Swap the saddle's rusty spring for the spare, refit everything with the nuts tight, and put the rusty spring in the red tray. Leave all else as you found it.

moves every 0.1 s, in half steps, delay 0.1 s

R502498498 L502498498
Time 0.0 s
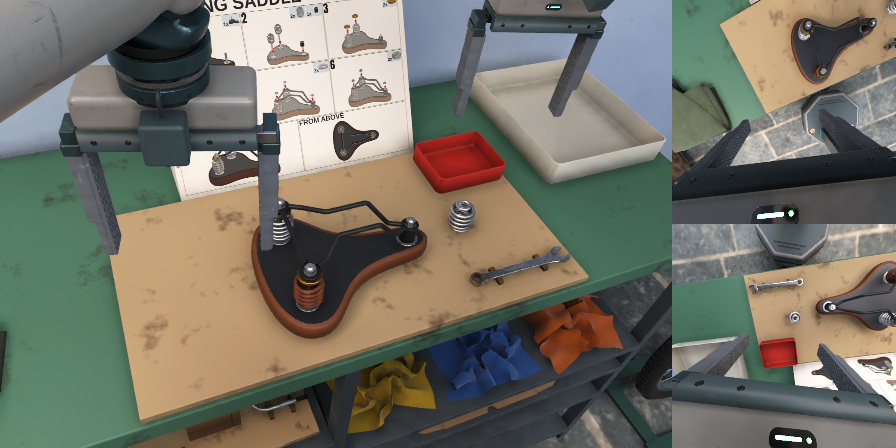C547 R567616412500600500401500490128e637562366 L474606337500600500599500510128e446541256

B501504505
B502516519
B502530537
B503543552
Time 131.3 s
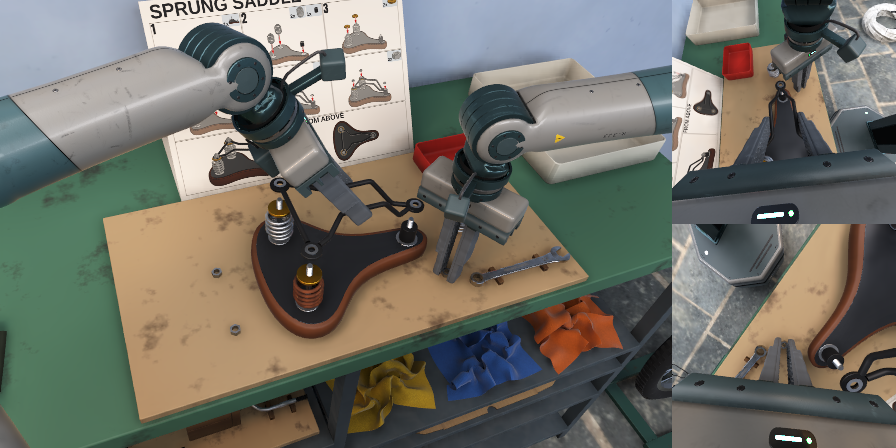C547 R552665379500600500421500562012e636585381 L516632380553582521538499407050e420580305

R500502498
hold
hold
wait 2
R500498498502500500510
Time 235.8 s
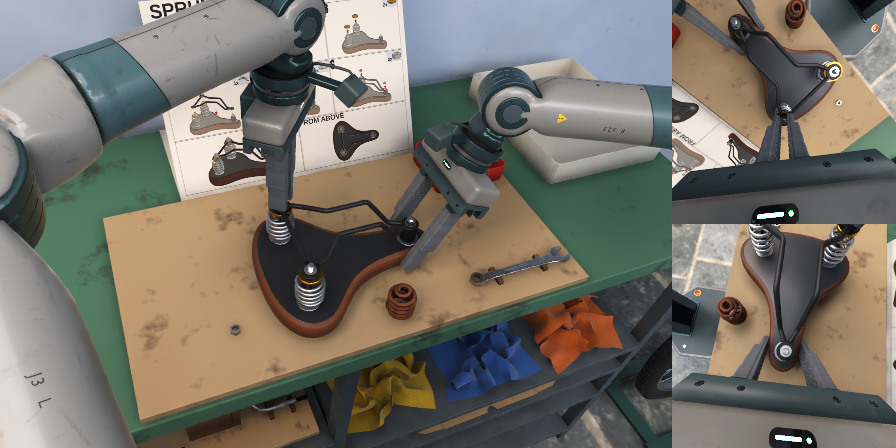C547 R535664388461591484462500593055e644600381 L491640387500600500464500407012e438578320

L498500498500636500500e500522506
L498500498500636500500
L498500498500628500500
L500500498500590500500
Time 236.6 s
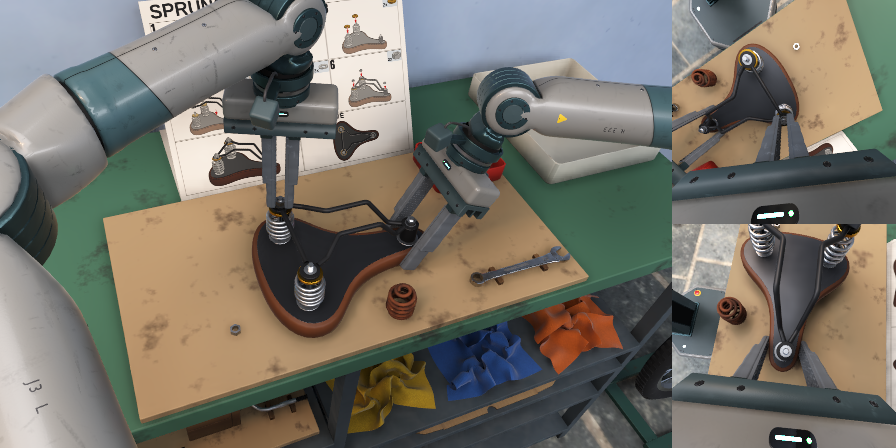C547 R535664388461591484463500593055e644600381 L491640387500600500400500500012e438583322

L500498498500500500510
L500498498500500500508
hold
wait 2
L498498496
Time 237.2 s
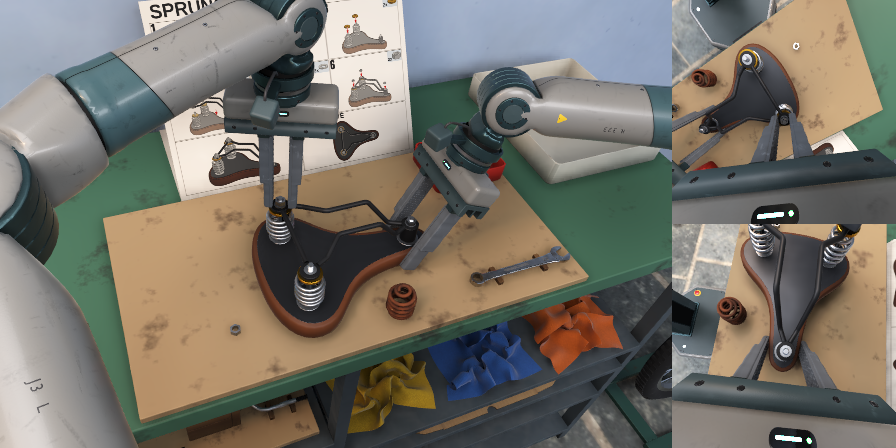C547 R535664388461591484463500593055e644600381 L491640387500600500400500500020e438583322

L498498496500494500500
L498498496500456500500e500490496
L500498498500412500500
L500498498502382500500
L500498498502370500500e502484496
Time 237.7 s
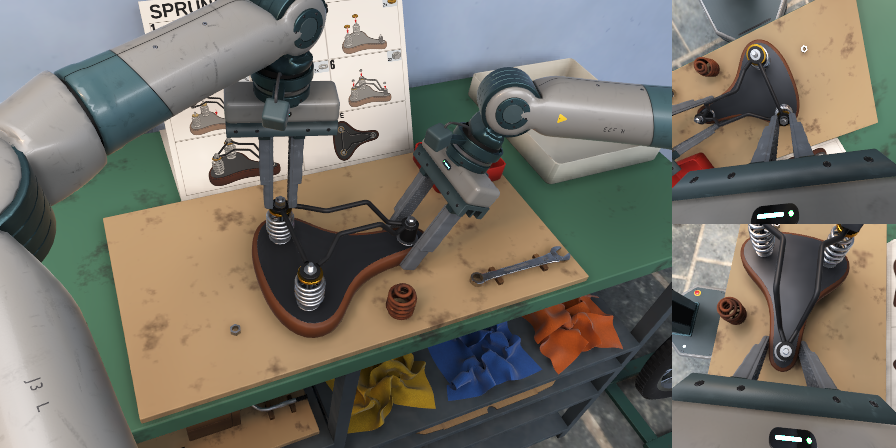C547 R535664388461591484463500593055e644600381 L491640387500600500402500478020e438582321

L498498496502366500500
L498496496500366500500e504482496
L500498496500366498500
L500498498500366500500e508482499
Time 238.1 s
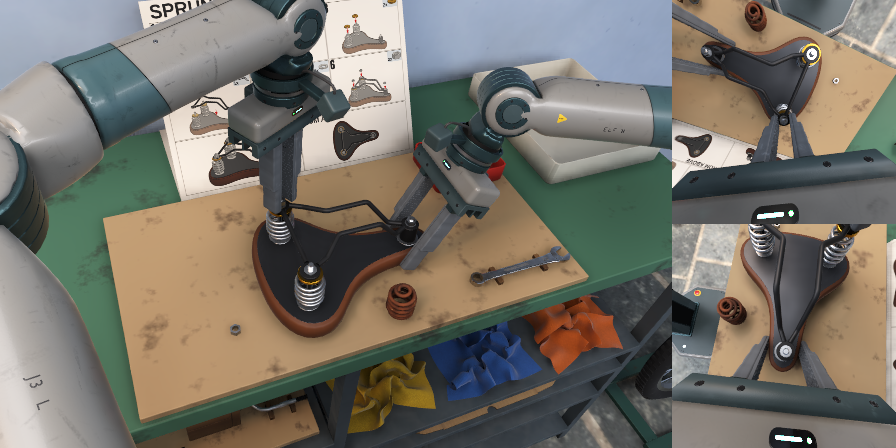C547 R535664388461591484462500593055e644600381 L491640387500600500447500415020e438579320

L498498498500364500500
L500496498500364500500e510474497
L500498496500366500500
L500498496500366500500e510474497
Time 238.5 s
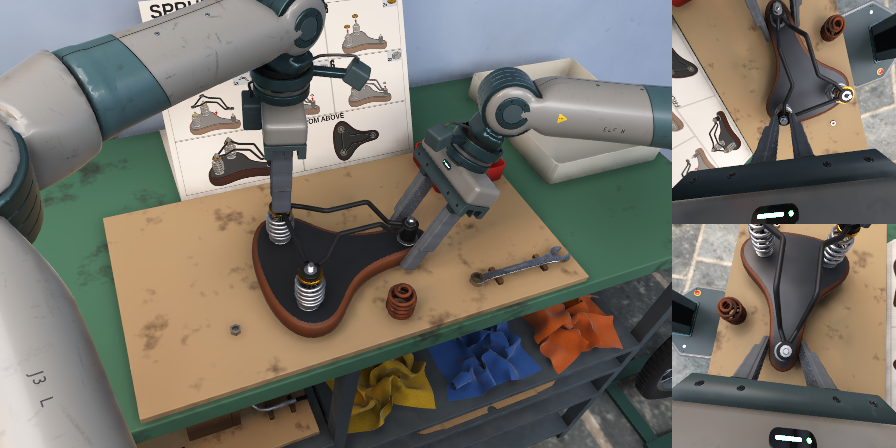C547 R535664388461591484462500593055e644600381 L491640387500600500524500403020e439575319

L498498498500366500500
L498498498500366500500e512476497
L498496498500366500500
L500496498500366500500e514472495
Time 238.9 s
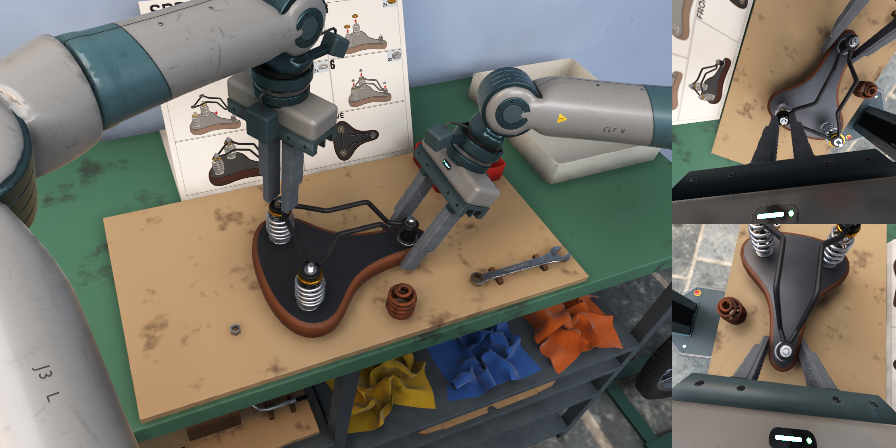C547 R535664388461591484462500593055e644600381 L491640387500600500587500450020e440570318

L500496498500364500500
L500498496500364500500
L498498496502366500500e514472495
L498498496502366500500
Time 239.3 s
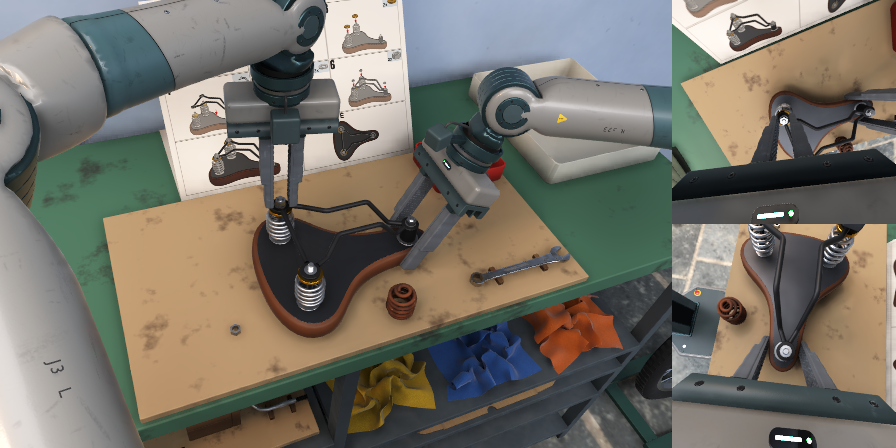C547 R535664388461591484462500593055e644600381 L491640387500600500596500528020e442565317

L498498498500366500500e520468495
L500498498500366500500
L500498498500366500500e526468496
L500498496502366500500
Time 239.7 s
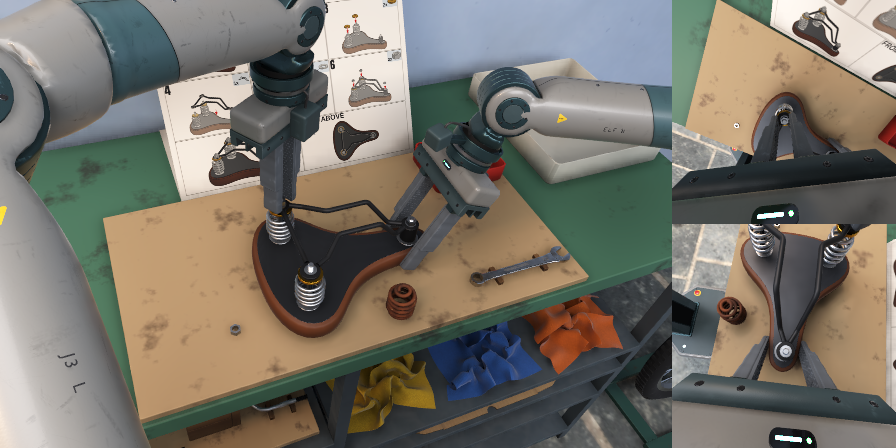C547 R535664388461591484462500593055e644600381 L491640387500600500546501589020e445559316

L498498498502364500500e528466494
L498498498500372500500
L498496498500410500500
hold
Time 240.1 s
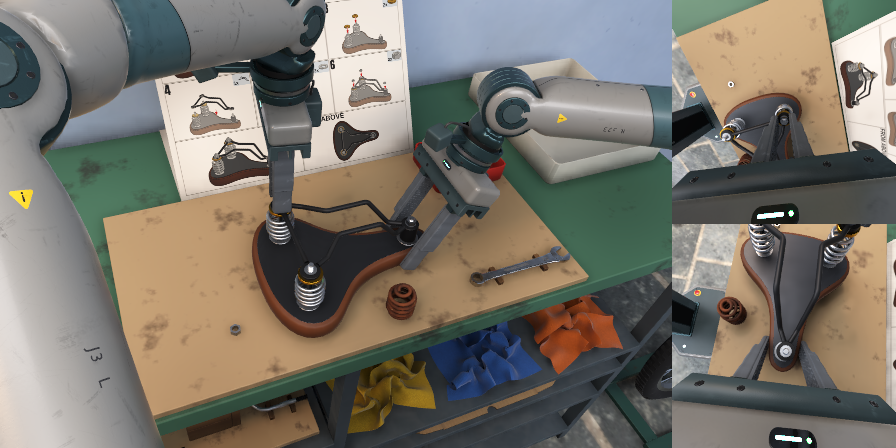C547 R535664388461591484462500593055e644600381 L491640387500600500469500595020e450553315

L498498496502484500500
L500498496502496500480
hold
hold
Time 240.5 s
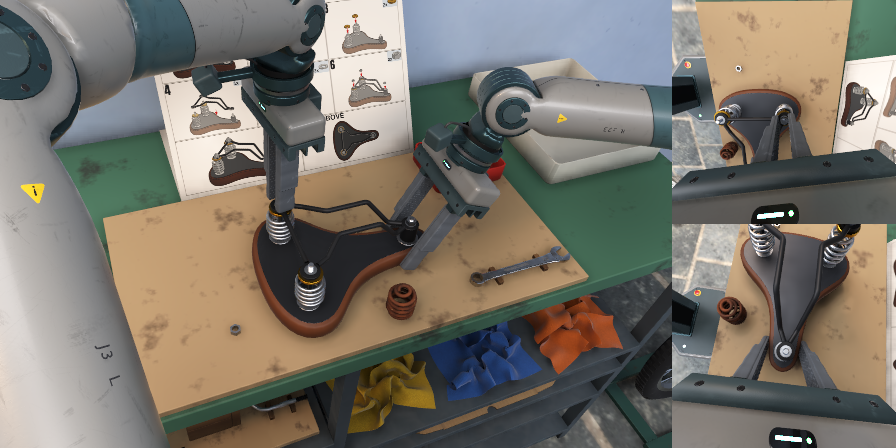C547 R535664388461591484462500593055e644600381 L491640387500600500450500586012e451551314

hold
L500498498500508500500
L500498498500546500500
L500498498500588500500e481530509
L500498498500618498500
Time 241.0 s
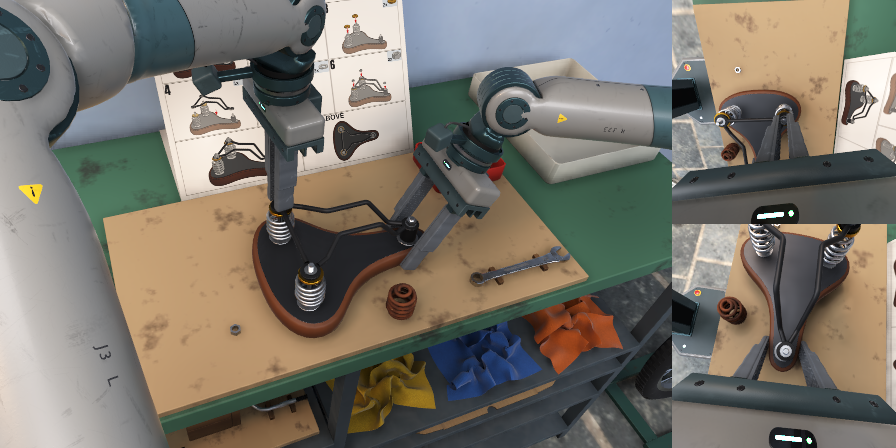C547 R535664388461591484462500593055e644600381 L491640387499600500456500590012e451552314

L500498498500630498500e475540510
L500498496500634500500
L500498496500636500500
L500498496500636500500e479542513
